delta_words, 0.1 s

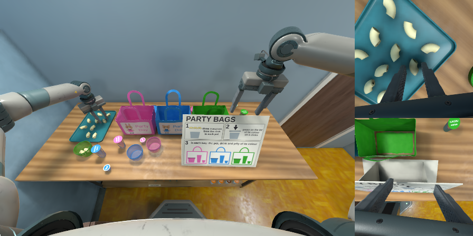R 297 370 367, 0 100 0, 99 0 -14, 96. L -515 627 533, 0 100 0, 69 0 73, 36. Base. Head 0 49. Camera 659, 0 75 66, 100 0 0

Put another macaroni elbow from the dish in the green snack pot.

R right 0 L down 12 tipaway 0 B500500500
